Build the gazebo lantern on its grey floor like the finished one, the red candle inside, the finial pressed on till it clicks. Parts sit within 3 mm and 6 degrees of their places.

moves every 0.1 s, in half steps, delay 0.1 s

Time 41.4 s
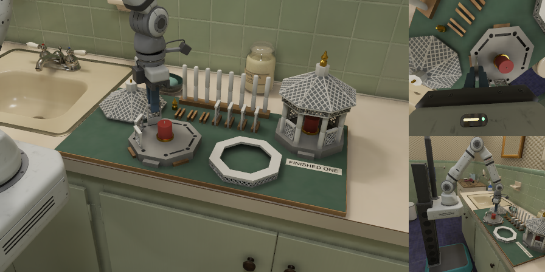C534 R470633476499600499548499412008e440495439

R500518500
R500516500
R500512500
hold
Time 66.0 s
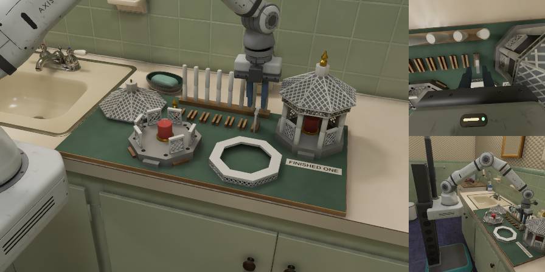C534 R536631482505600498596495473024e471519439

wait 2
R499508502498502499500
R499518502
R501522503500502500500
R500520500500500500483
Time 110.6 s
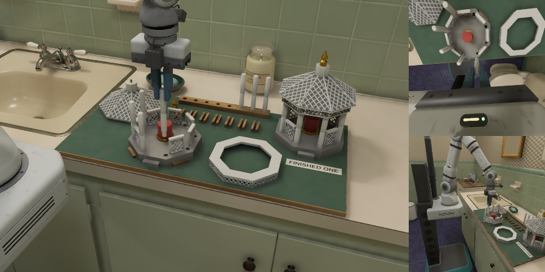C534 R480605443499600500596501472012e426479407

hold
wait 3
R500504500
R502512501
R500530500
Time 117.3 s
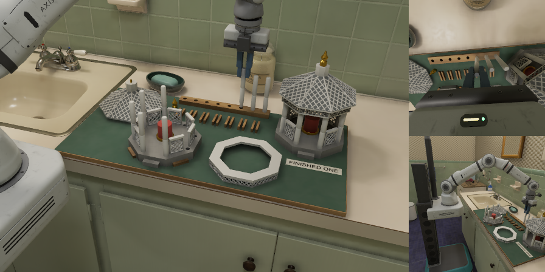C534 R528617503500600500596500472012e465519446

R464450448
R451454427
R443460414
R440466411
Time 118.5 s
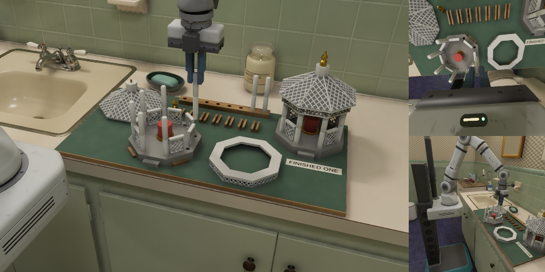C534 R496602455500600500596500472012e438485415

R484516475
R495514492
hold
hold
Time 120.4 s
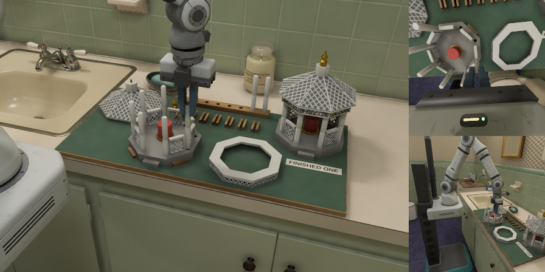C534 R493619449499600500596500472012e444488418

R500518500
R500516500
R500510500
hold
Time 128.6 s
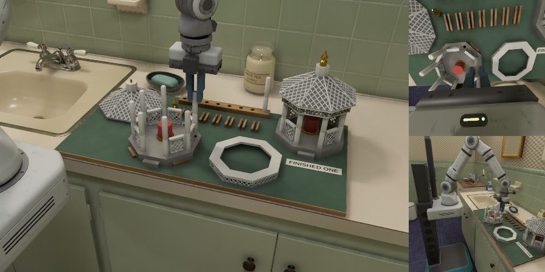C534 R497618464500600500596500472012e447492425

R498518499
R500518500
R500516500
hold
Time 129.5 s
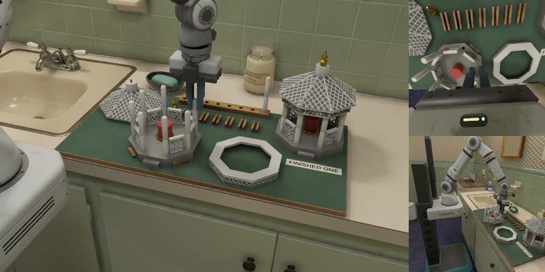C534 R497623463500600500596500472012e449493426

hold
hold
hold
R500486500
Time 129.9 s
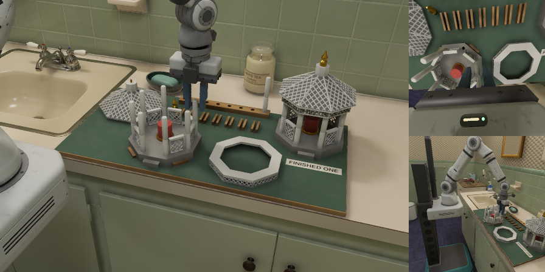C534 R497623463500600500596500472026e449494426

R500462500
R504446501
R510446506
R529456520
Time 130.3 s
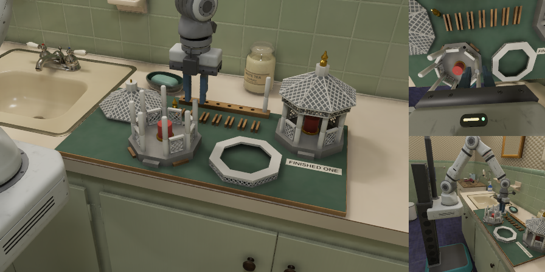C534 R497615464500600500596500472026e445490423

R551466539
R570476553
R580484559
R584492560
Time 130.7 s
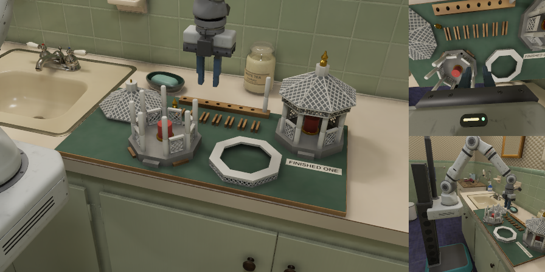C534 R506609471500600500596500472026e448493426

R584498560
R584502560
R584506560
R584512560
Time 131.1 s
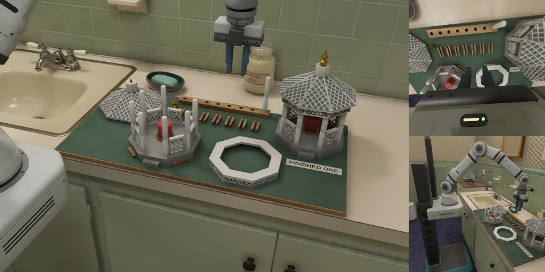C534 R526608485499600499596500472026e462508436

R581516561
R572522553
R555526540
R537526525
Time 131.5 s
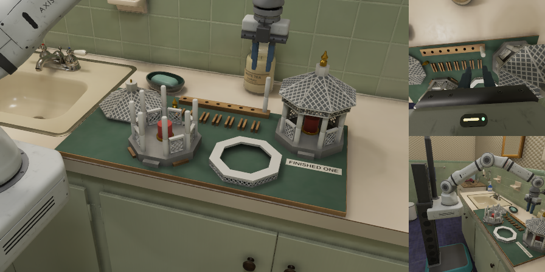C534 R540611496499600499596501472026e471522442

R517518513
R505510504
hold
hold
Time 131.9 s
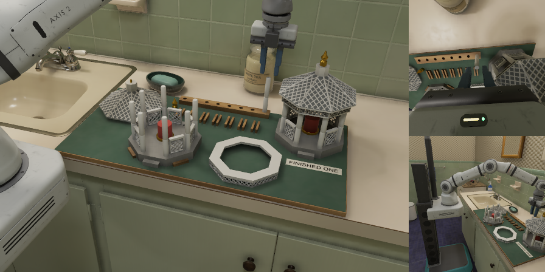C534 R545616499500600499596500472026e474530445

hold
R498500499
hold
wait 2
R500516500
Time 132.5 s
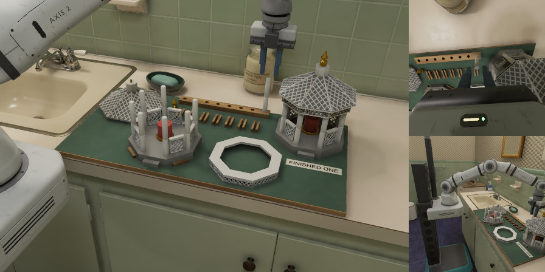C534 R545616499500600500596500472026e474530445

R500534500
R500542500
R500536500500500500475
R498522499
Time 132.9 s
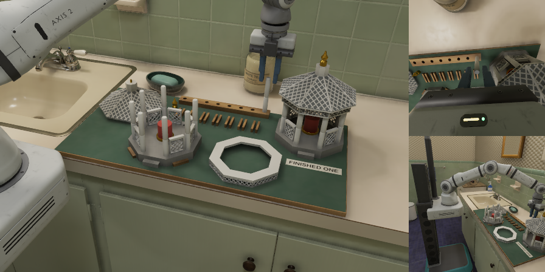C534 R545622499500600500596500472026e475532446

hold
R500500500
hold
hold
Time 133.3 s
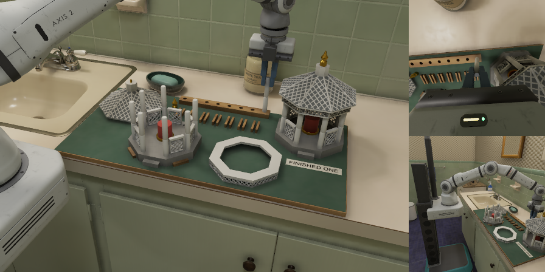C534 R545624499500600500596500472012e476533446

hold
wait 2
R501478498
R497458497
R487444495
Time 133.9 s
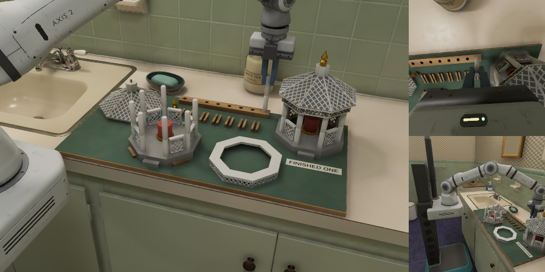C534 R545620499500600500596500472012e475531445

R470448489
R447450477
R425452467
R412458462
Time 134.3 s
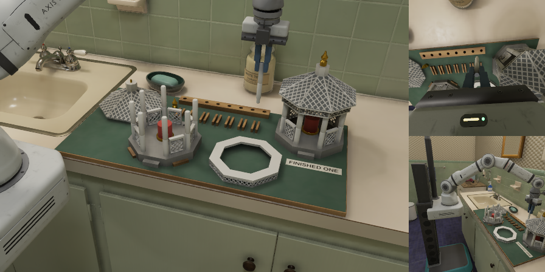C534 R537611496500600500596500472012e470522443

R407466462
R407474462
R406476462
R404480459
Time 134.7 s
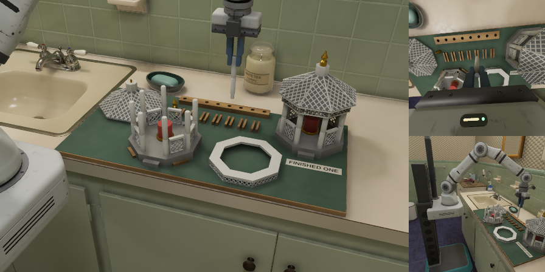C534 R516604487500600500596500472012e453500434

R404486459
R406492460
R411498464
R432506472
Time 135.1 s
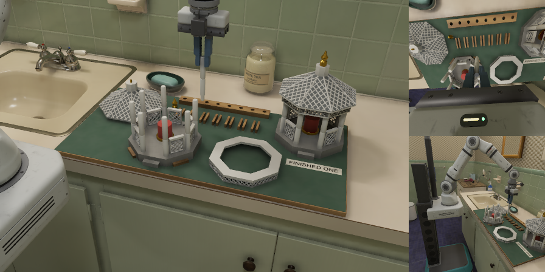C534 R496602478500600500596500472012e440489426

R456514481
R479518492
R492514499
hold
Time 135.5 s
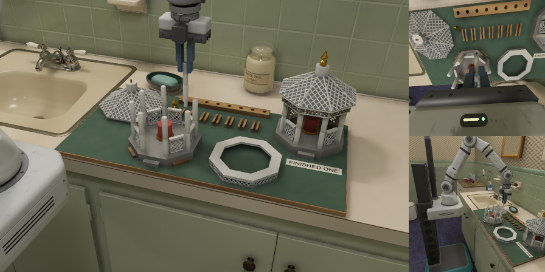C534 R490605476500600500596500472012e438488425

hold
hold
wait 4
R500504500
R498512499
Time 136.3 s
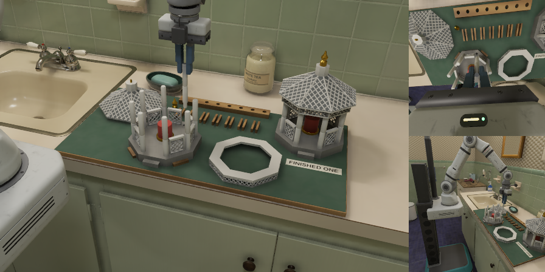C534 R490605476500600500596500472012e438488425

R498530499
R500544500
R500552500
R501550498
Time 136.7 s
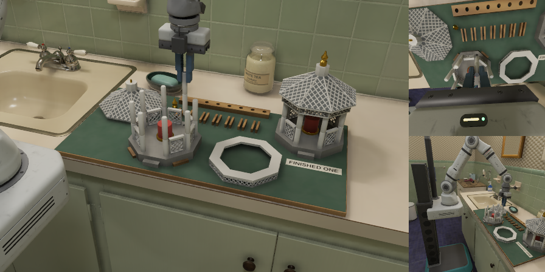C534 R490614476500600500596500472012e441491429

R499538497
R500524500
R500516500
R500516500
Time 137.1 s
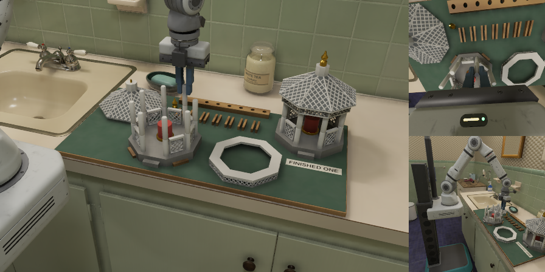C534 R490620476500600500596500472012e444493431

R500518500
R500516500
R500510500
hold
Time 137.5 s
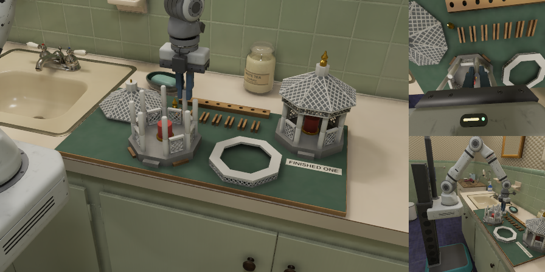C534 R490623476500600500596500472012e445495432

hold
R500502500500500500514
hold
hold
hold
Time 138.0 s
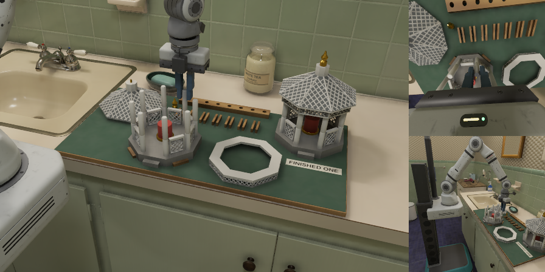C534 R490623476500600500596500472023e446495432

hold
hold
R500486500
R500464500
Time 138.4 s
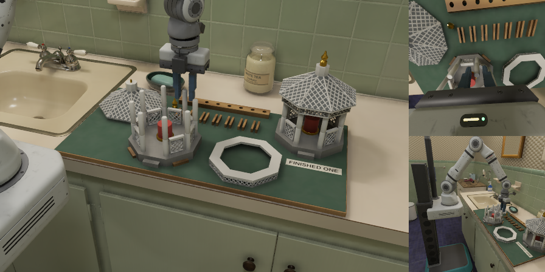C534 R490622476500600500596500472026e445494432

R503448497500502500500
R507450494500506500500
R522466487500518500516
R544490474500534500500
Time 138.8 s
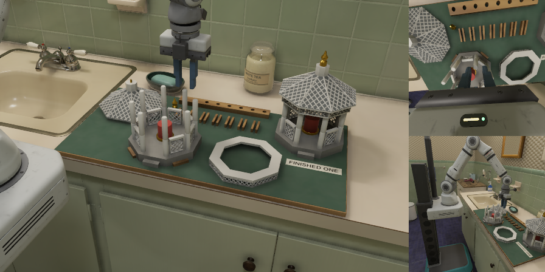C534 R492613475500600500594500466027e442491428

R562514462499546502500
R572534457500554500500
R572550457500556500500
R570560458500556500500
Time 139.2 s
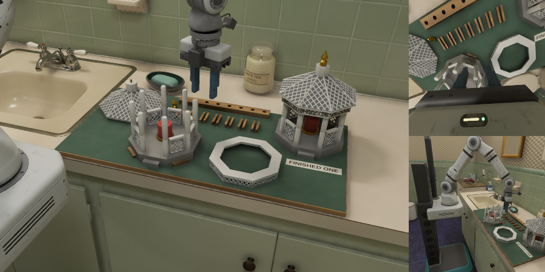C534 R504617467500600500579500439042e449494427

R563568460500550500500
R556576466498544499500
R542574473498534499500
R525564484501520498500
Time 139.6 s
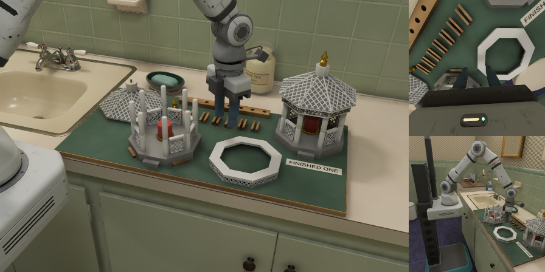C534 R517634459499600499551500414042e465506428

R514546492501510498500
R503528497
R501514498
R500504500
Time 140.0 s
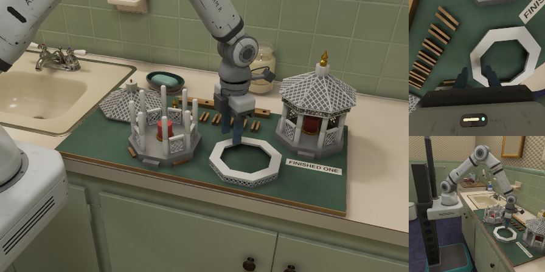C534 R519641458499600500547500412042e469510429

hold
hold
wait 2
R499512502
R499524504
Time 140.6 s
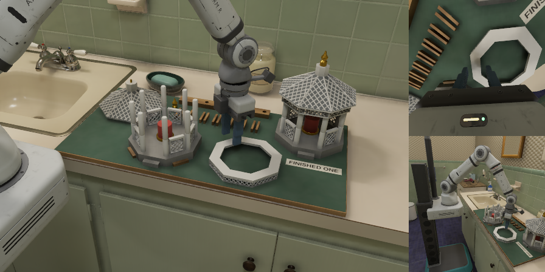C534 R519641458500600500547500412042e469510429

R499530504500498500500
R500526500500498500476
R501518498
hold
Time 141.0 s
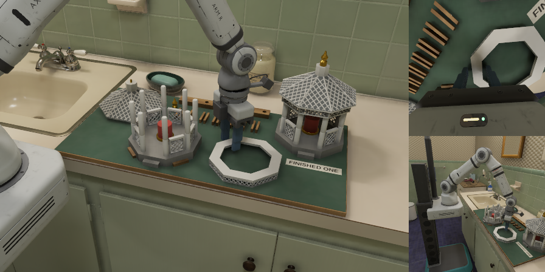C534 R519646459499600500548500412042e471513430

hold
hold
R500500500
hold
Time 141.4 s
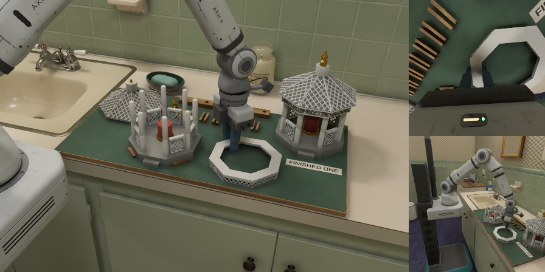C534 R519647459499600500548500412023e471514431

R500500500500500500494
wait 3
R500496500
R500486500
R497454501
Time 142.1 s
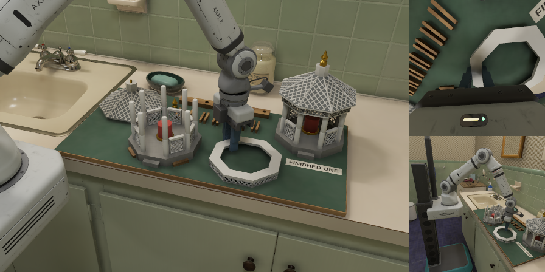C534 R519647459499600500548500412022e471513430

R490420503
R481396505
R473390509
R465392514
